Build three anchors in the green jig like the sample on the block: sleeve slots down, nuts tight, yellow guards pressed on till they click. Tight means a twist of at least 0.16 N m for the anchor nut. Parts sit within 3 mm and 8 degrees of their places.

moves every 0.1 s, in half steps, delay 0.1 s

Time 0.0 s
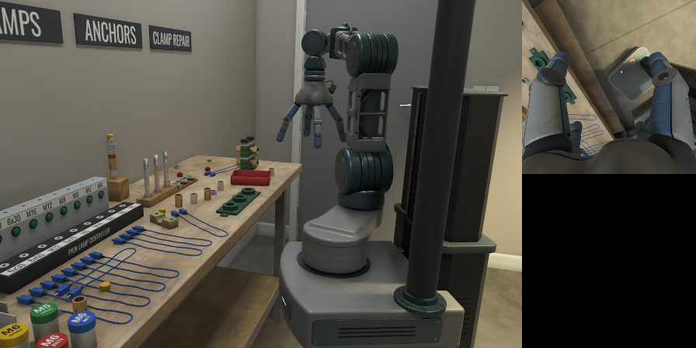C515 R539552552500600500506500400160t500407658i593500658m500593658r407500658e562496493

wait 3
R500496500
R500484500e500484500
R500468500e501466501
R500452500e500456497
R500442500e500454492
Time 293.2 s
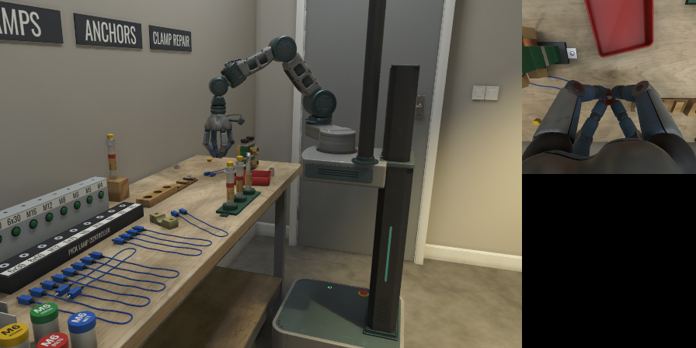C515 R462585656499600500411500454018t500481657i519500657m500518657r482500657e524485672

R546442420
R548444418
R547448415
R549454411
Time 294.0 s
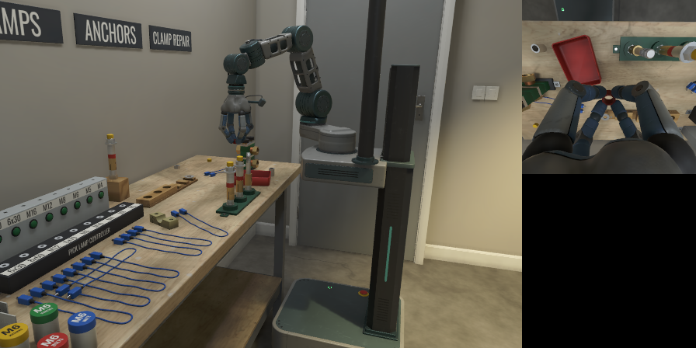C515 R482566619499600500411500454018t500481657i519500657m500518657r482500657e534478662

R549498417
R535506437e499512472
R522514460e498512479
R511516483
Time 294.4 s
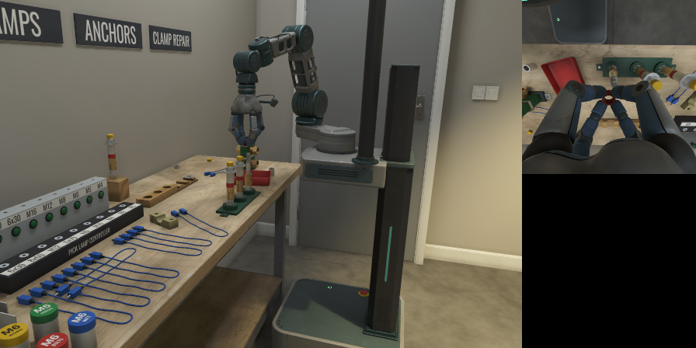C515 R490566604500600501411500454018t500481657i519500657m500518657r482500657e534480656

R503514494
R500510500
R500506503
hold
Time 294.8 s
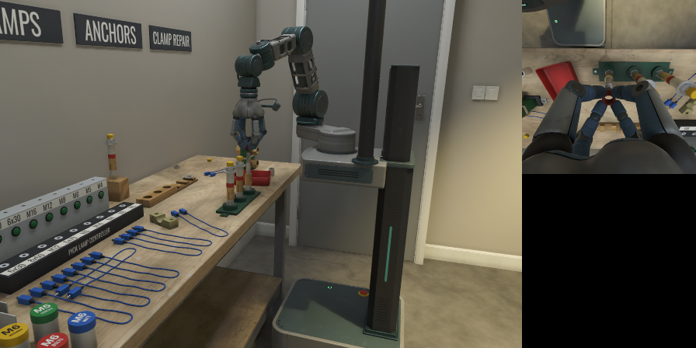C515 R491569602500600500411500454018t500481657i519500657m500518657r482500657e533480655

hold
hold
R500506500
R500512500
R500516500
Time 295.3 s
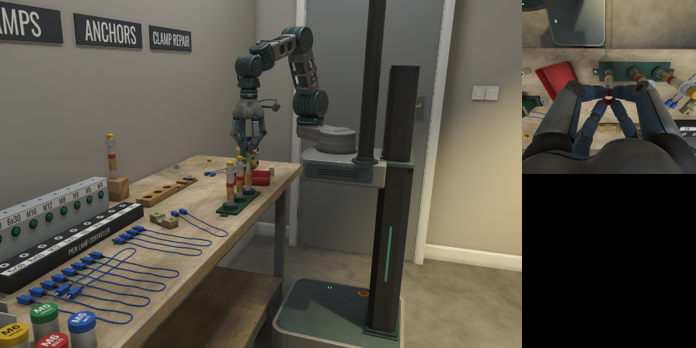C515 R491570602500600500411500454018t500481657i519500657m500518657r482500657e533480655

R500520500
R501532501
R500544500
R500558500
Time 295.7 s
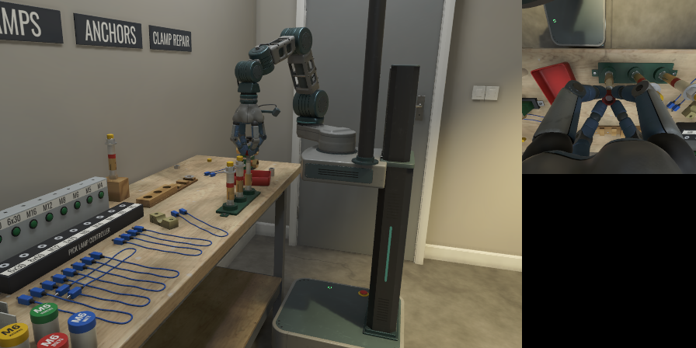C515 R491575603500600500411500454018t500481657i519500657m500518657r482500657e532482653

R500568500
R500560500
R500542500t500505498i491499496m500491496r509499496
R501520501t500502500i497500499m500497499r503500499
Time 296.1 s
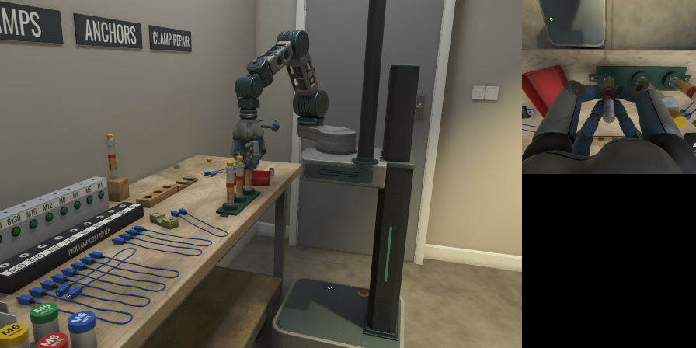C515 R491588602500600500411500454018t500481657i519500657m500518657r482500657e529485650

Rt500499500i501500500m500501500r499500500
Rt500497500i503500500m500503500r497500500
Rt500495499i505500499m500505499r495500499
Rt500490499i510500499m500511499r489500499
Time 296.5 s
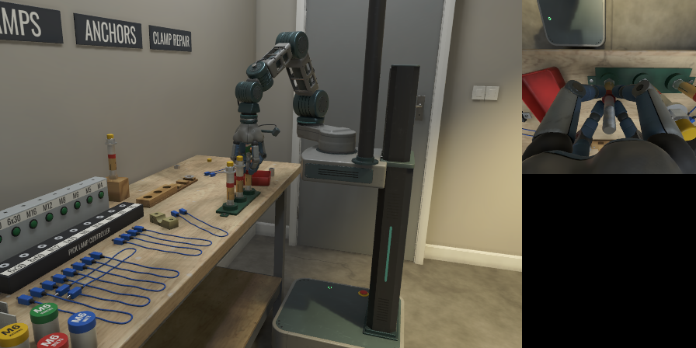C515 R491589602500600500411500454023t500478657i521500658m500521658r479500658e529485649

Rt500493500i508500500m500509500r491500500
Rm500506500r494500500
hold
hold
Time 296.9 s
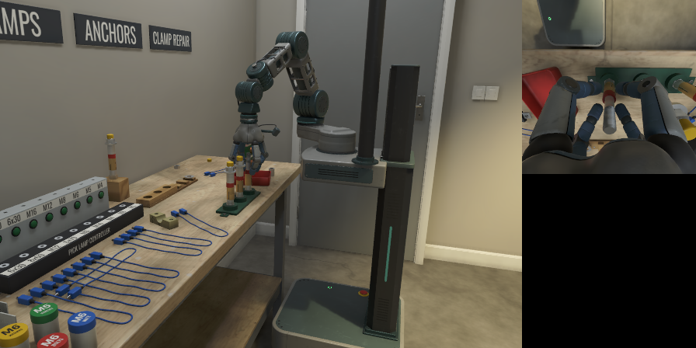C515 R491589602500600500411500454040t500470657i529500657m500530657r470500657e529485649

R500484500
R500462500
R500434500
R502412504
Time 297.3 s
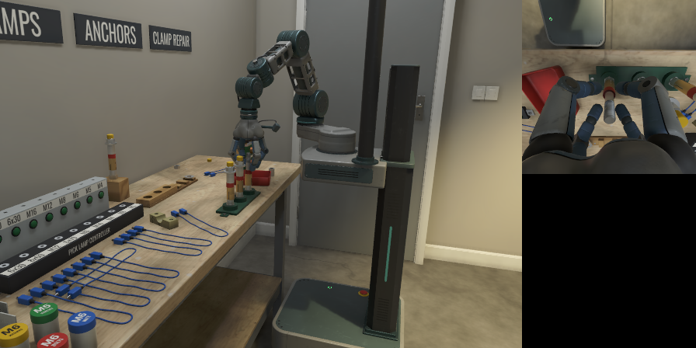C515 R491582603500600500411500454040t500470657i530500657m500530657r470500657e531482652

R506406520
R511416538
R517448563500502500500
R526482583
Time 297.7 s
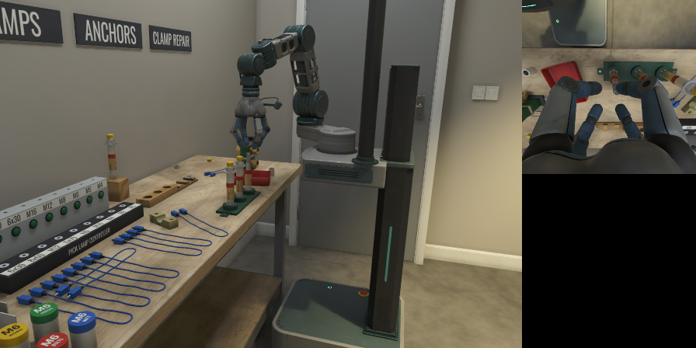C515 R493566610500600500411499454040t500470657i530500657m500530657r470500657e538477662

R531510598501502499500
R532528602
R531542601
R531548598
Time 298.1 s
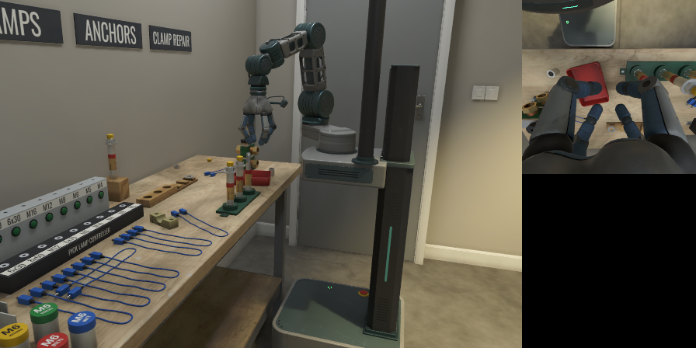C515 R500570631500600500411500455040t500470657i530500657m500530657r470500657e549475674

R529554594500502500500e546500527
R529558594
R531558593
R529558591
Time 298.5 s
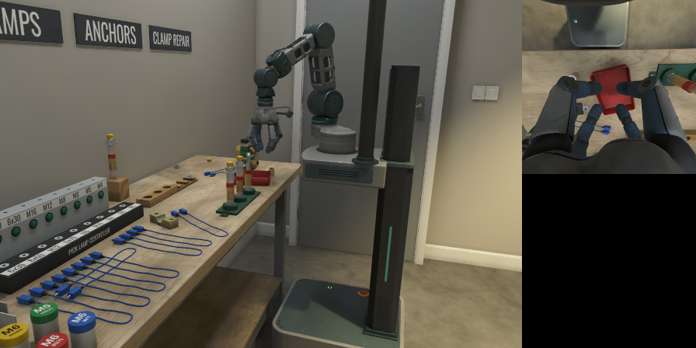C515 R507582650500600499410500455040t500470657i530500657m500530657r470500657e558475679

R528558590501502499500
R528556587
R520548566501502501500e503510503
R514540544e500514497
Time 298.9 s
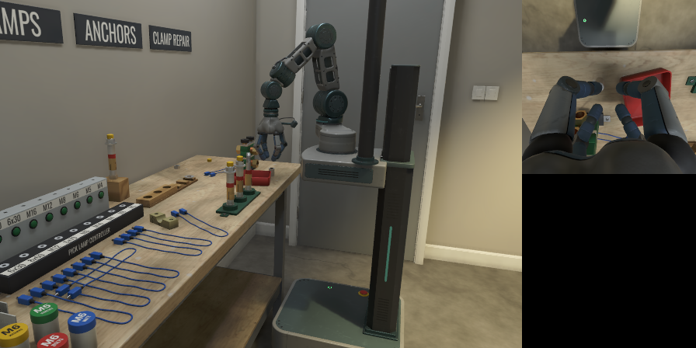C515 R512594667500600499410500456040t500470657i530500657m500530657r470500657e559476681

R508528521e494512494
R502518507e491508495
R497510500e493506496
hold
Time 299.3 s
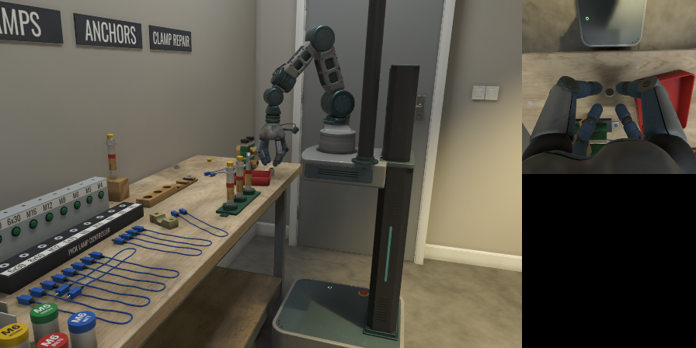C515 R513599670500600500410500457040t500470657i530500657m500530657r470500657e558477680

hold
R500500500
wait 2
R501516499
R500530497
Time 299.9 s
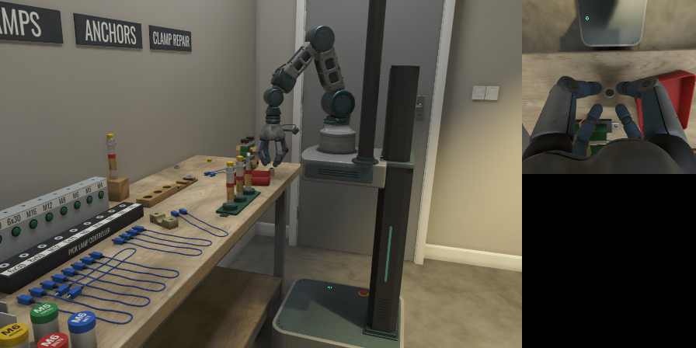C515 R513600670500600500410500457040t500470657i530500657m500530657r470500657e557478679

R499538499
R499534499
R500520500500500500500
R500506500
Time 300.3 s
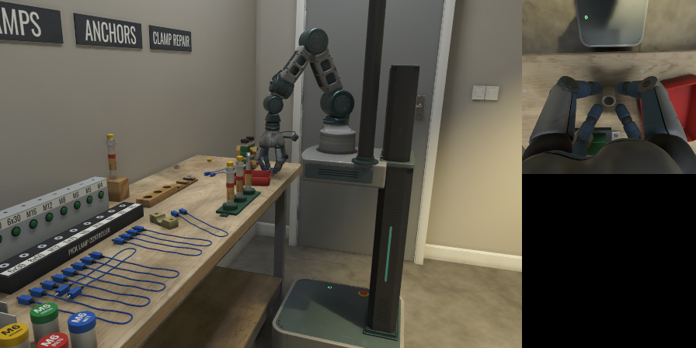C515 R513606670500600500410500457040t500470657i530500657m500530657r470500657e551480678

hold
Rt500504500i495500500m500495500r504500500
hold
Rt500504500r504500500
Rt500504500i495500500m500495500r504500500
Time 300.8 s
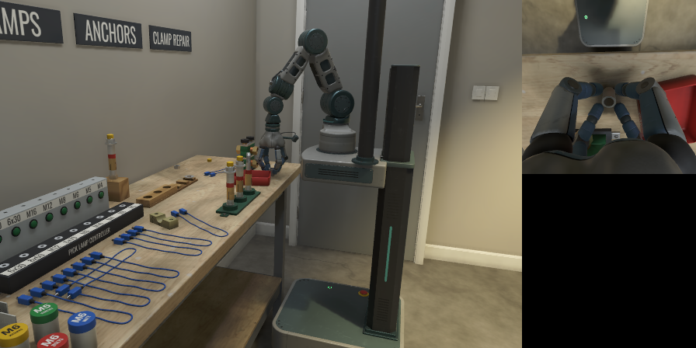C515 R513606670500600500410500457032t500474657i525500657m500525657r473500657e551480678

Rt500504500i495500500m500495500r504500500
Rt500504500m500495500r504500500
Rt500504500i495500500m500495500r504500500
Rt500504500i495500500m500495500r505500500
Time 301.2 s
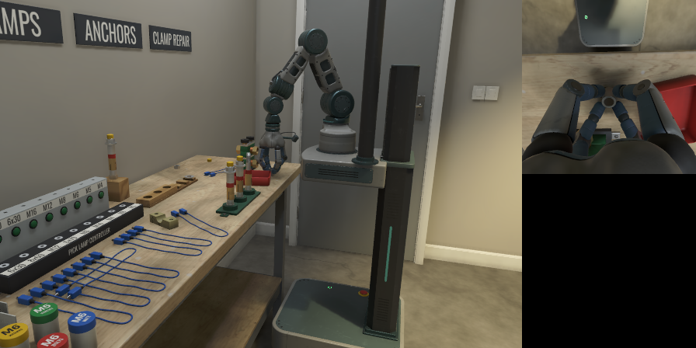C515 R513606670500600500410500457021t500479658i520500658m500520658r479500657e551480678

Rt500502500i498500500m500499500
Rt500499500i501500500r502500500
Rt500503498i494500497m500494497r504500498
Rt500506497i489500495m500489495r508500496
hold
Ri491500496m500491496
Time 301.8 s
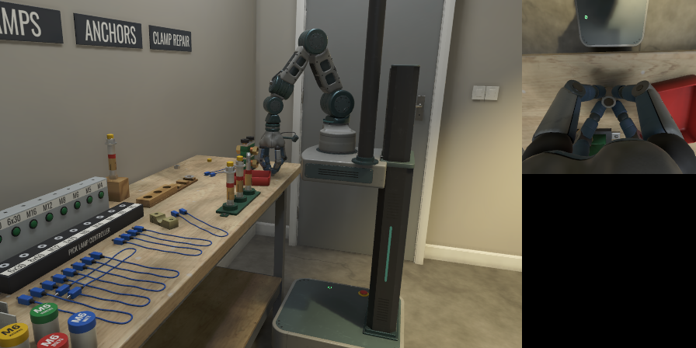C515 R513606670500600500410500457020t500480657i519500657m500519657r480500657e551480678

hold
hold
R500484497
R498464493
R492442476
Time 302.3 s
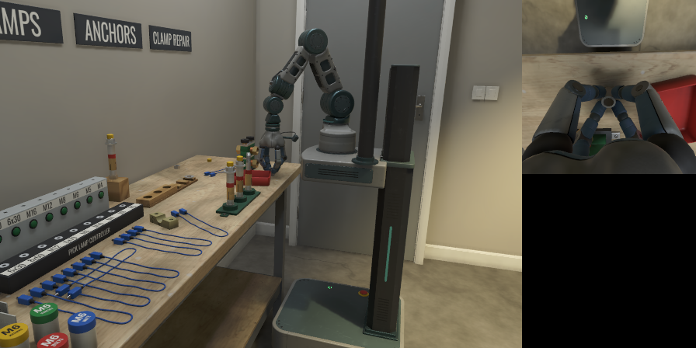C515 R513604669500600500410500457020t500480657i519500657m500519657r480500657e554479679

R485430455
R477432431t500506498i490500496m500490496r509500496
R472442413t500507497i489500495m500489495r510500495
R469448405t500508497i488500494m500488494r511500494
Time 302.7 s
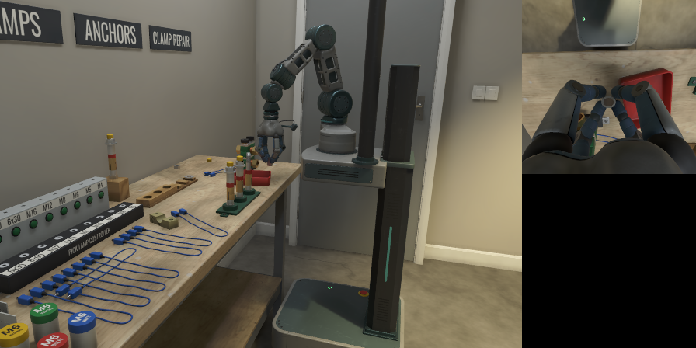C515 R510591659500600500410500457019t500480657i519500657m500519657r480500657e558476678

R469450402
R471450403e474506472
R471452403
R471452403
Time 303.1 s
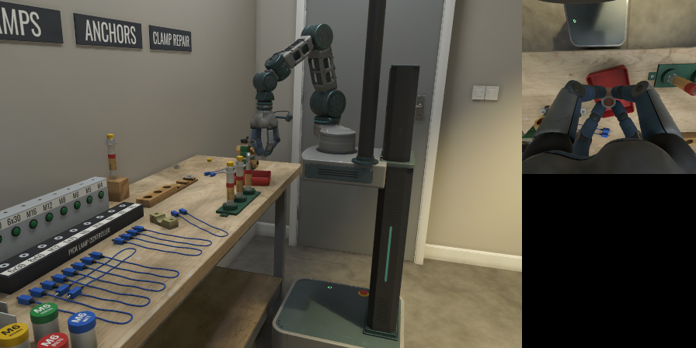C515 R503580638500600501410500457019t500480657i519500657m500518657r481500657e552477672

R468452403
R468450403
R469450405
R472454410
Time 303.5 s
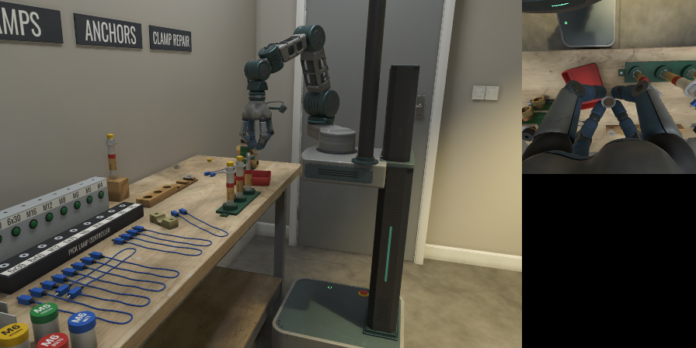C515 R496569618500600501410500457019t500480657i519500657m500518657r481500657e542478664

R475462421
R483478442
R489496462
R494508483
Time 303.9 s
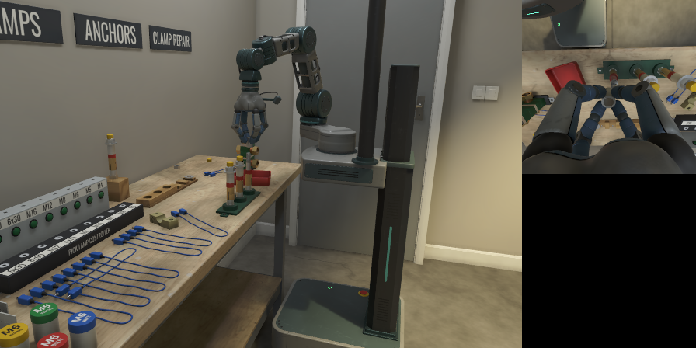C515 R491563604500600501410501457019t500480657i519500657m500518657r481500657e535480657

R497512494
R500508500
R501504501
hold
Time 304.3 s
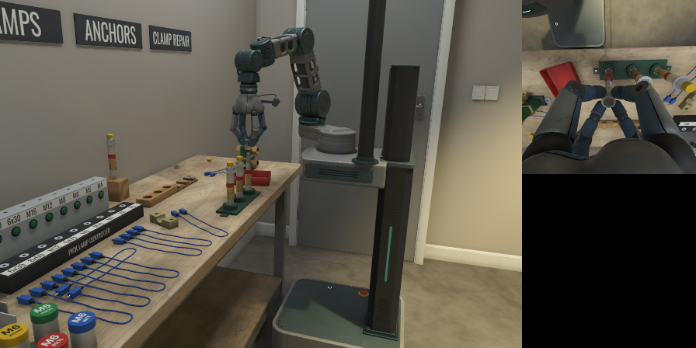C515 R491565602500600500410500457019t500480657i519500657m500518657r481500657e535481656

hold
hold
R500506500
R500514500
R501518501
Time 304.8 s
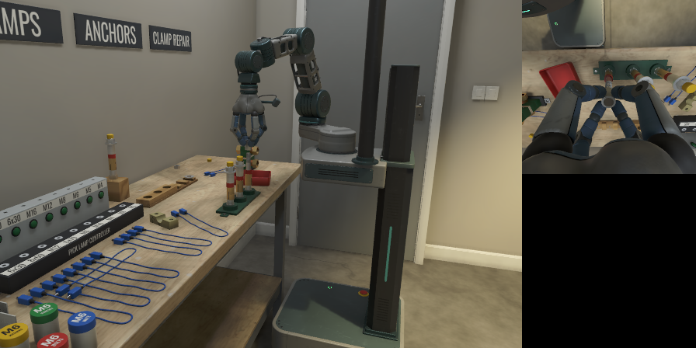C515 R491566602500600500410500457019t500480657i519500657m500518657r481500657e535481656

R501518501t500505497i491499496m501492496r507499497
R500522500i491499496r507499497
R500530500i491499496m501492496r507499497e498512493
R499546501t500505498i491499496m501492496r507499497e497518489
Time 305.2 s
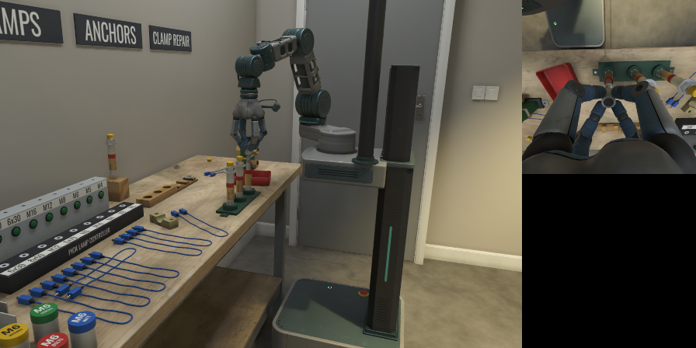C515 R491571602500600500410500457019t500480657i519500657m500519657r480500657e534482655

R499556501
R500554500t500506498i491499496m501491496r508499497
R500542500t500505498i493499497m501493497r506499497
R501522501t500502499i498500499m500498499r502500499
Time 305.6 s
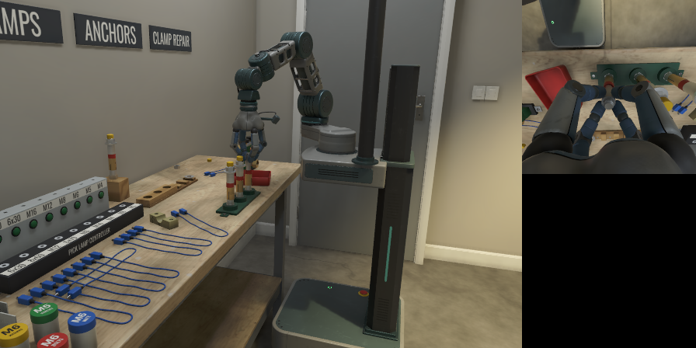C515 R491581602500600500410500457019t500480657i519500657m500519657r480500657e532485652

Rt500499500i501500500m500501500r499500500
Rt500496500i503500500m500503500r497500500
Rt500495500i505500500m500505500r495500500
Rt500491500i511500500m500510500r491500500
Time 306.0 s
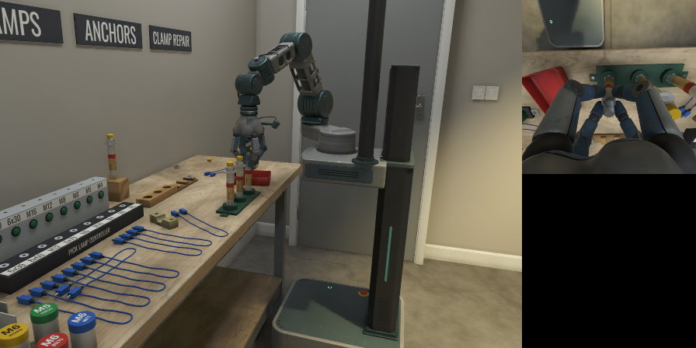C515 R491583602500600500410500457024t500478657i521500658m500521657r478500657e532486652

Rt500494500i508500500m500508500r493500500
hold
hold
hold
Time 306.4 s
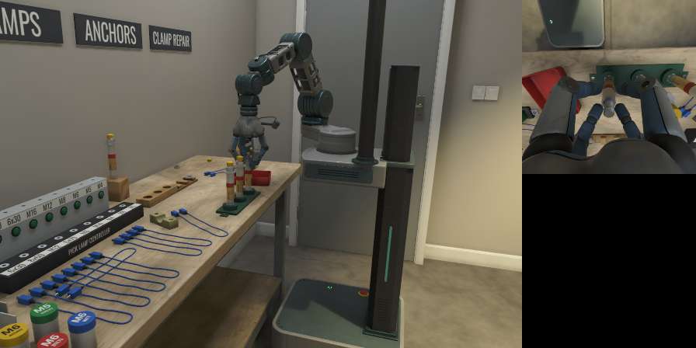C515 R491583602500600500410500457039t500471657i529500658m500529657r471500657e532486652

R500484500t500498500i502500500m500502500r498500500
R499464501
R493440504m500502500
R485428510
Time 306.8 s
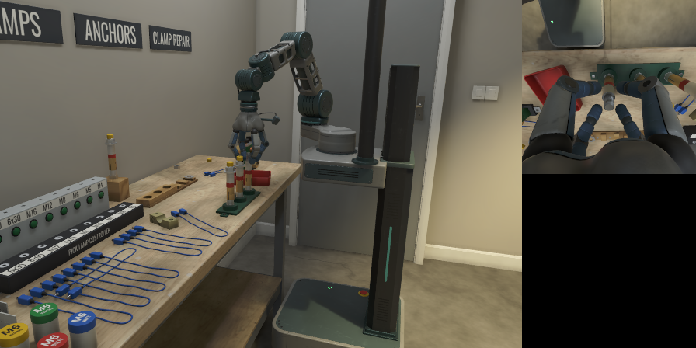C515 R490576603500600500410500457043t500469657i531500658m500531657r469500657e534484654

R467440521
R447466535
R429498548
R418524557500498500500
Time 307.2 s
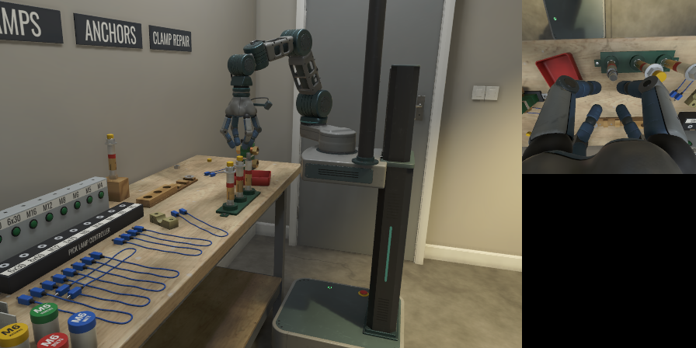C515 R480568610500600500410500457043t500469657i531500658m500531657r469500657e531483657

R414536559
R414540559
R414540559e452534507
R414540559
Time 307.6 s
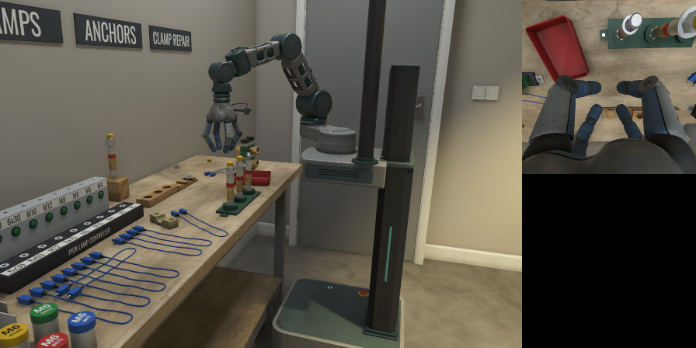C515 R462576622501600500410500456043t500469657i531500658m500531657r469500657e520488659

R415538560501498501500
R415538557
R415540557
R418544557
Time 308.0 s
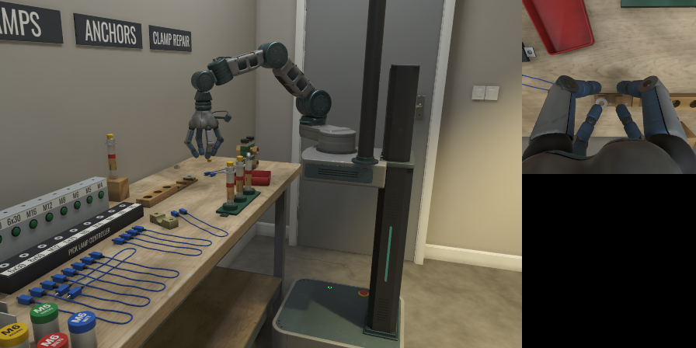C515 R445584635501600500411501455043t500469657i531500658m500531657r469500657e508496661

R428558550
R441568538
R464566523
R485556510e483534500
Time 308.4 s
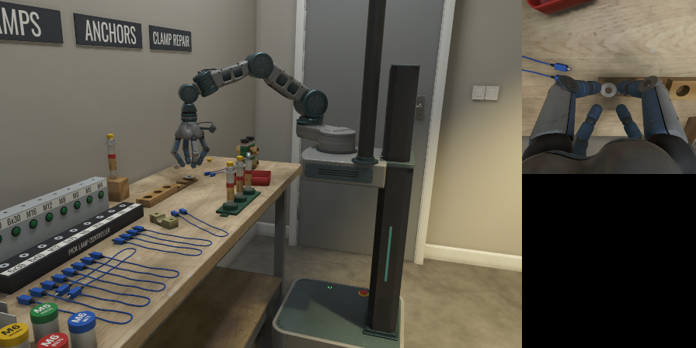C515 R433597644501600500411501455043t500469657i531500658m500531657r469500657e497505662

R496538502
R499520499
R500508497
R501504499500498500500
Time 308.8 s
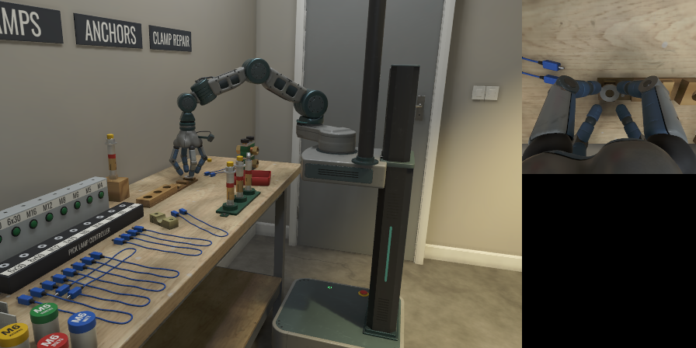C515 R432603644500600500411500455043t500469657i531500658m500531657r469500657e495508662

hold
hold
hold
R501508499t500501500i496500499m500497499r503500499
R501518499t500504499i492500497m500492497r507500498
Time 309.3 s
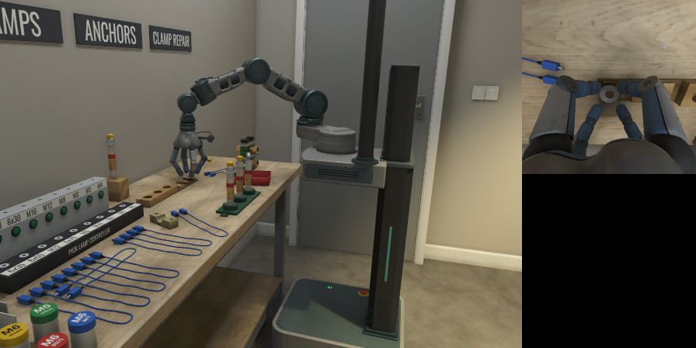C515 R432603644500600500411500454043t500469657i531500658m500531657r469500657e495509662

R501522499t500501500i497500499m500497499r502500499
R500520500i502500501m500501501r498500501
Rt500498501m500504502
R501504501i504500502
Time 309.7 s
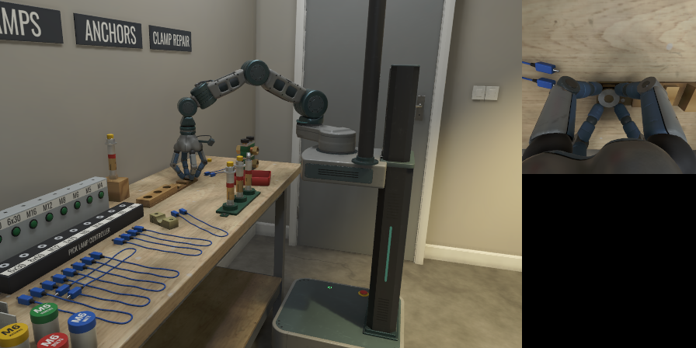C515 R432607644500600500411500454039t500470657i528500657m500528657r471500657e494510661

Ri502500501
R500500500t500504500i495500500m500495500r504500500
Rt500505500
Rt500505500i494500499m500495500r505500500
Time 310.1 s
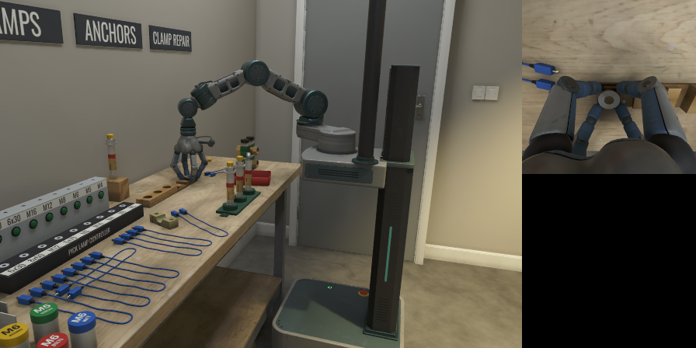C515 R432608644500600500411500454038t500471657i529500658m500529658r471500657e494510661

Rt500499500i500500499m500500499r501500500
Rt500503499i494500498m500494498r504500499
Rt500506497i489500495m500490495r509500496
Rt500509496i485500494m500486494r512500494
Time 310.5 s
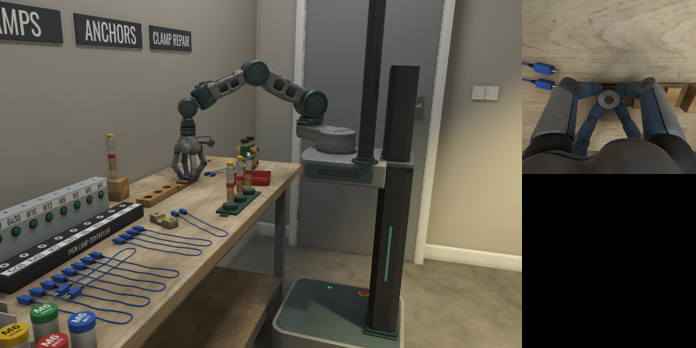C515 R432608644500600500411500454034t500473657i527500658m500527657r473500657e494510661

Ri487500495m500487495r512500495
Rt500507497
hold
hold
R501484501
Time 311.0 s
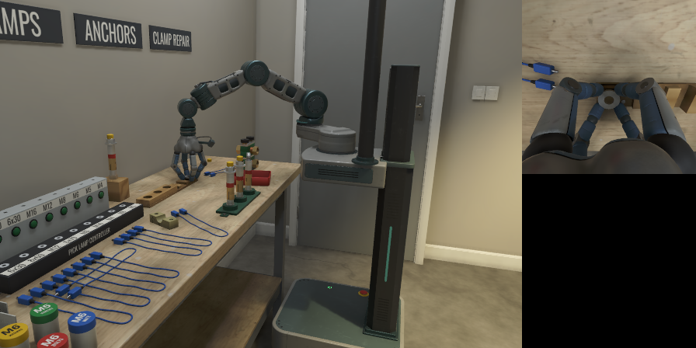C515 R432608644500600500411500454033t500474657i526500657m500526657r474500657e494510661

R504466498
R513442493
R524428484
R542424471
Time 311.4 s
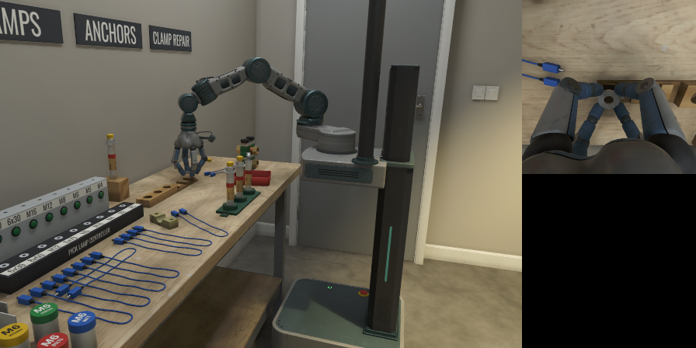C515 R434599643500600500411500454033t500474657i526500657m500526657r474500657e499504662

R558432459
R572444450e558460492
R579454446e561466491
R582460446
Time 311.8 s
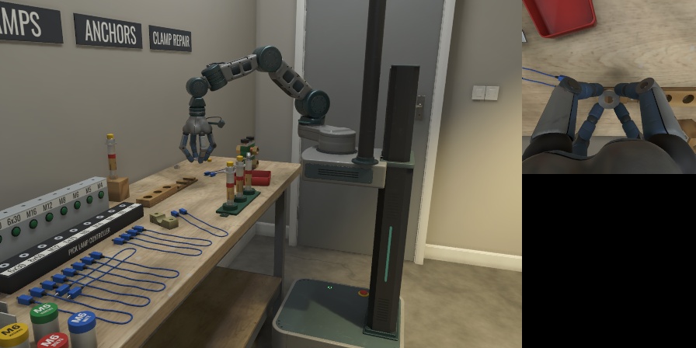C515 R446586634499600500411500454033t500474657i526500657m500526657r474500657e511495660

R581462444
R581462444
R582462443
R584462444
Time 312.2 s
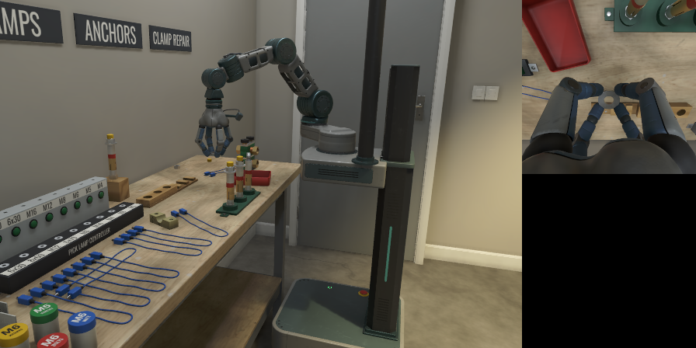C515 R463578622499600500411500454033t500474657i526500657m500526657r474500657e522487658

R581462444499500499500
R579460446
R578462447
R570472453
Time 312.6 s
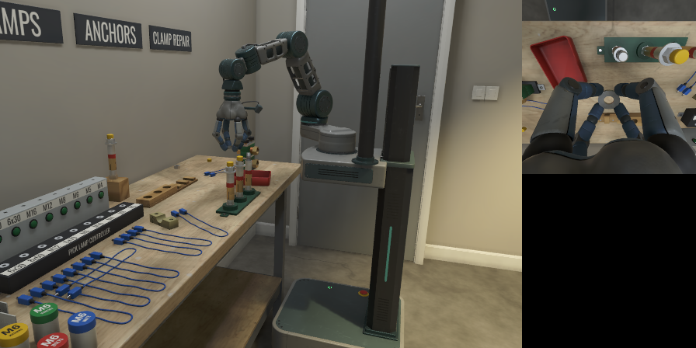C515 R480569610499600500411499454033t500474657i526500657m500526657r474500657e532482657

R557484460
R536506474
R519524485
R507526496e500512492
